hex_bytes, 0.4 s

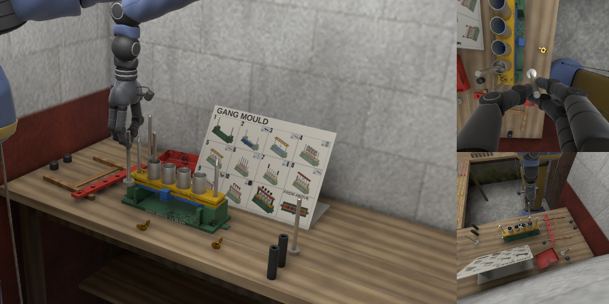R -252 619 1523, 1 100 -3, -48 -3 -88, 0, tips 0 -10 175, 15 13 178, -15 0 174. Base. Camera 860, 2 39 92, 100 -6 0

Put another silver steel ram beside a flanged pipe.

ADF5245487908507FEFF6800800800800800800800800800800800800
